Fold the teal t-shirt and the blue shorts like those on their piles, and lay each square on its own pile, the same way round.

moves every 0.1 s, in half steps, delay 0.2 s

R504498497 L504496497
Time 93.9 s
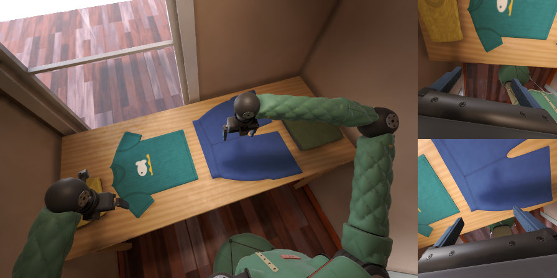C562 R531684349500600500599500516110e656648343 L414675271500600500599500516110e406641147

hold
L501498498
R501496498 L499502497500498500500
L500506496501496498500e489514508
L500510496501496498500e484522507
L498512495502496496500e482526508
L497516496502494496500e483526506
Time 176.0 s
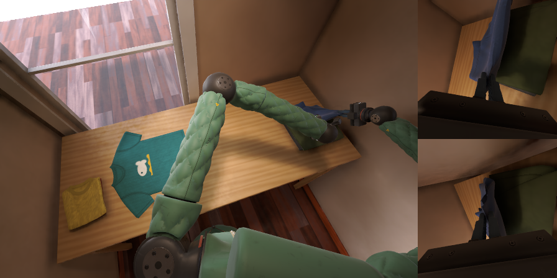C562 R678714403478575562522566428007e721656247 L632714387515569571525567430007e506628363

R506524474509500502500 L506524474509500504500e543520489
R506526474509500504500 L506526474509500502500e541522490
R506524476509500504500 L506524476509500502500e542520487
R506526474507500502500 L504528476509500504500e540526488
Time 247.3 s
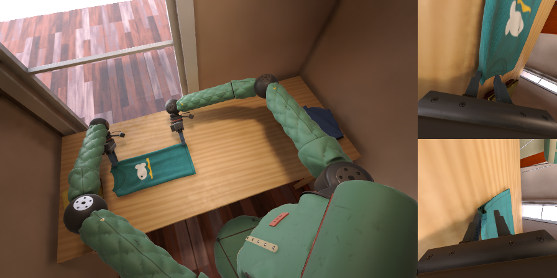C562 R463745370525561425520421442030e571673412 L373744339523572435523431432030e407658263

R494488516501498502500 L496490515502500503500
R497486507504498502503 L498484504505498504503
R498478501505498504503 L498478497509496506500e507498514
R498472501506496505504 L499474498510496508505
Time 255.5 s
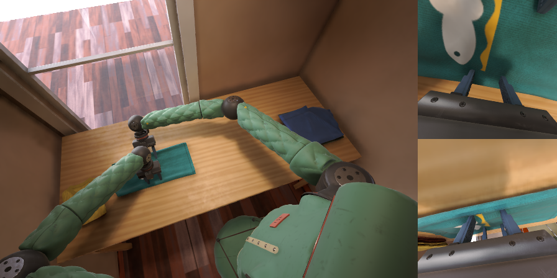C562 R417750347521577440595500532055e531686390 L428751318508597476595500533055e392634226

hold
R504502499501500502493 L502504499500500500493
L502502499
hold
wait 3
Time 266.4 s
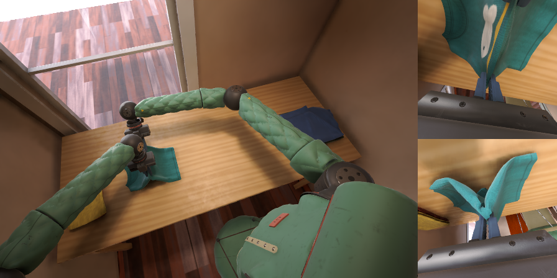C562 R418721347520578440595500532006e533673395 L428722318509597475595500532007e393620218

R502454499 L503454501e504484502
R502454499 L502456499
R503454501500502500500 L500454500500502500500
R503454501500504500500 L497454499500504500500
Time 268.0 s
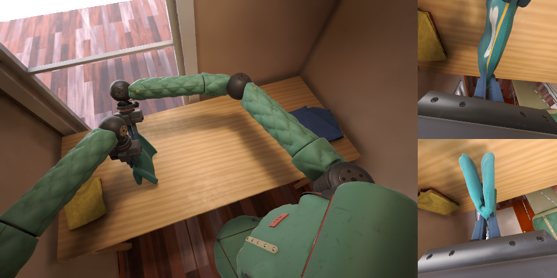C562 R416691348511578438599500517006e535658398 L421692317505597474599499517007e396607210

R502494499
L503496501
hold
hold
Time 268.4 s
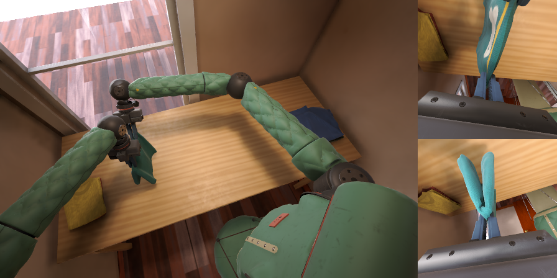C562 R415690348510578438599500516006e536658399 L420691317505597474599499516007e396607209

hold
hold
hold
hold
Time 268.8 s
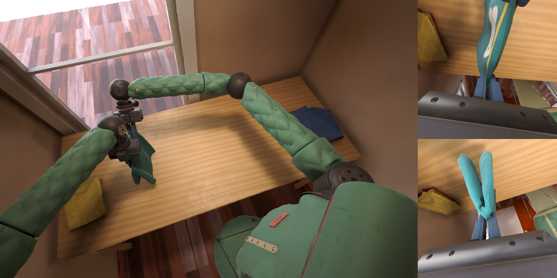C562 R415690348510578438599500516006e536658399 L420691317505597474599499516007e396607209

hold
hold
hold
hold
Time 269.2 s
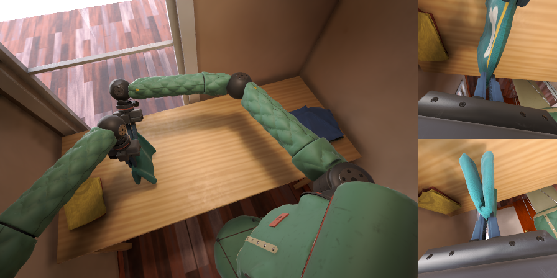C562 R415690348510578438599500516006e536658399 L420691317505597474599499516007e396607209

hold
hold
hold
hold
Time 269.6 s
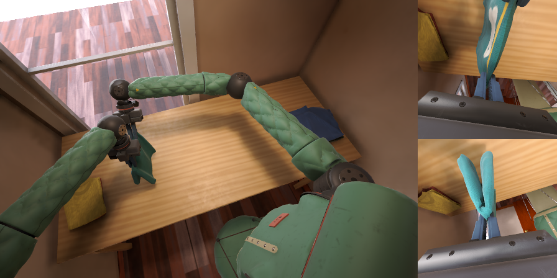C562 R415690348510578438599500516006e536658399 L420691317505597474599499516007e396607209

hold
hold
R500496500500504500500 L496496501501504502500
R496496501500508500500 L488496501501506502500
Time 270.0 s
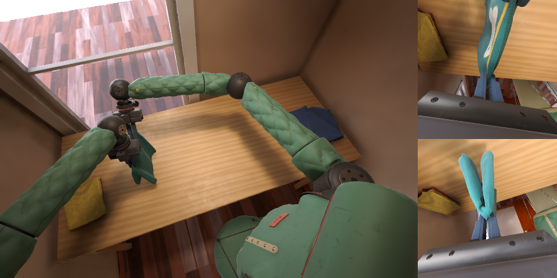C562 R415690348510578438599500516006e536658399 L420691317505597474599499516007e396607209

R491494501501508502500 L480494499501508502500
R487494502501510502500 L476494500500510500500
R481494501501512502500 L470494499500512500500
R478494500501514502500 L464494501501512502500e500506510
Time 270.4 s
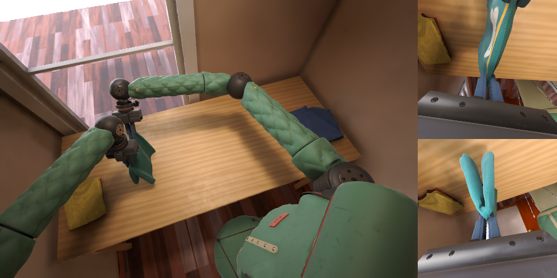C562 R414690348507578438599500511006e536658399 L417690317503597475599500511007e396607209

R474492501501516502500 L457492501501516502500
R472492502501516502500 L454492500501518502500
R468492500501518502500 L448492502502520503500
R464492498501520502500 L442492501502520503500
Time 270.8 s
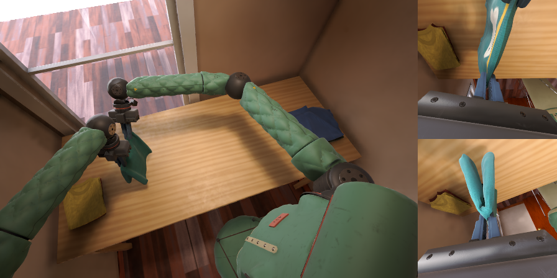C562 R408689348500579438600501501006e534657398 L408690317500597475600500501007e395607207

R462492497503524501500 L440492500502522503500
R461494500504524502500 L437494500503524501500e496514508
R463494499502524503500 L438494502504524502500
R463494496502522503500 L438492502502522503500
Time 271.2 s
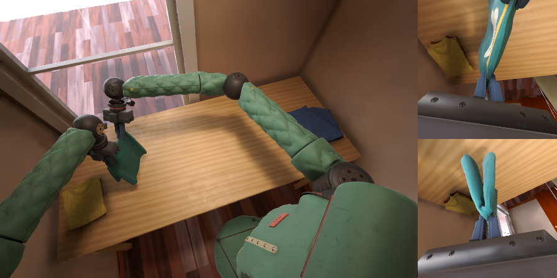C562 R400688348491579440599501486006e531656396 L396689317495597477599502486007e395609205

R462494495504522502500 L438494502502522503500
R461494493505522504500 L438496502502522503500
R459494494503524505500 L437496500505522504500e497514509
R461494493503524505500e472490481 L440494500505522504500
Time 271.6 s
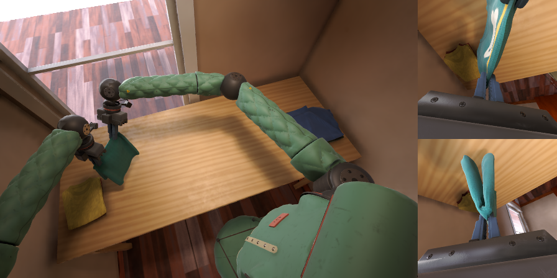C562 R391688347480580444596503471006e529654394 L382688318491598480596503471007e394610203

R463494492502522503500e470490477 L441492499503522505500
R464494491504520502500e466496475 L444494500503522505500e495516518
R463494489505522504500 L442494501503522505500e494514512
R462498487503522505500 L441498499503522505500e494520512
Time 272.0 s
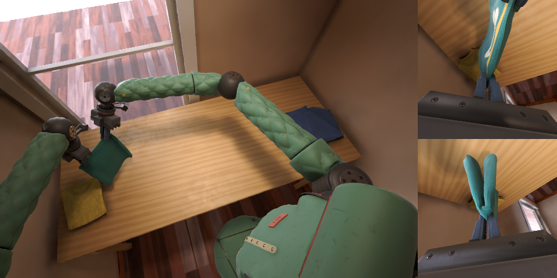C562 R382687346470581450589506456006e526651392 L368688318486598485590506456007e394612201

R461498486503522505500 L440498498503522505500e494524512
R457498484503524505500 L436498498505522504500e495522513
R454496483505524507500 L434498499506524505500
R453498481506524505500 L433498498505526507500
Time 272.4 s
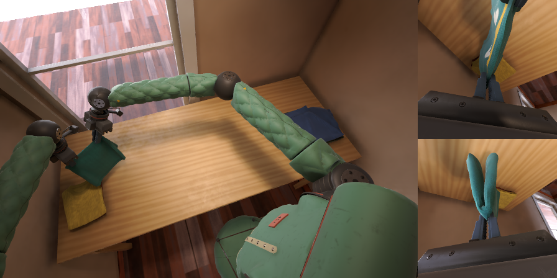C562 R373687343460581458581510442006e521648389 L355688318481598490581510442007e393614200

R452498480506526505500 L433498498505526507500
R452500480505526507500 L431498499506524508500
R454500479506524508500 L433500498506524508500e495520518
R455500480506524508500 L436502498506524508500
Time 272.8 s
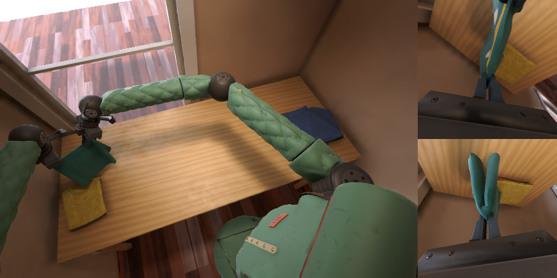C562 R362688339451581469569515429006e516644384 L340689317477597497569515429007e392617198

R456500482506522508500 L441500499506522508500
R458504481506522508500 L446502499506520508500
R463502482507520507500 L451502500506518508500
R469502483506516505500 L458504500505516507500
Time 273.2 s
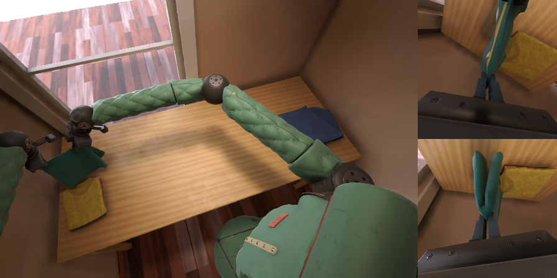C562 R352689335442579480556521420006e509640377 L326690317472596505556521420007e391620197

R475502488506512505500 L468504500506512505500
R482504491506510505500 L477504502506510505500
R489506495506506505500 L484504499506506505500
R497510495508504504500 L495508496508504504500
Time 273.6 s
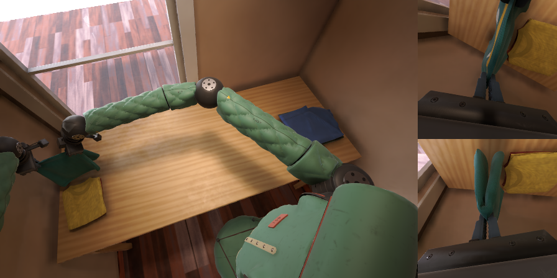C562 R345691331438578490546526415006e503637370 L317692317469594512546526415007e391623196

R502518492507502503500 L501518494508502504500
R504524488507500503500 L504526488508500504500e496522501
R505526487507500503500 L505526487507500503500
R509522484508500504500 L509520484508500502500
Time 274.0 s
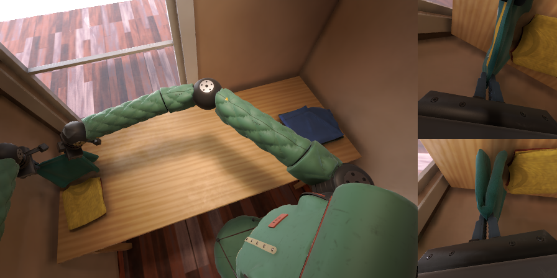C562 R343694330436577495543531415006e501637368 L315695316467593517543531415007e390626193

R512514479507500503500 L511514480507500503500
R515506475507500503500 L513504476507500503500
R517498469507500503500 L516498470507500503500
R519498465508500502500 L520498462507500503500
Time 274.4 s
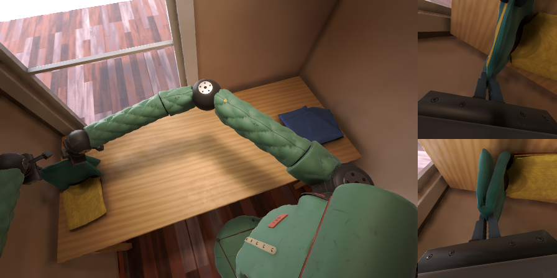C562 R344699326434575499543536417006e501637367 L316700312465591522543537417007e390628187

R522498461508500502500 L520500459507500503500
R522500458507500503500 L520500459508500502500
R522502461507500503500 L520500462507500503500e503512469
R519502465507500503500 L521500464507502503500e504510468
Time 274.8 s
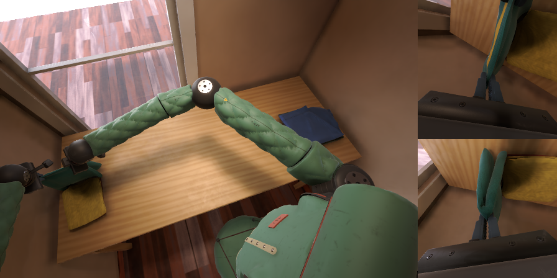C562 R348700319433574503542542419006e500633366 L320701305464589527543542420007e391630176

R519500467507500503500 L520500469507502503500
R518502470506500501500e485500479 L518502470506500501500
R518502473506500501500e484506480 L516502474506500501500
R516502477504500502500e485506481 L515502475506500501500
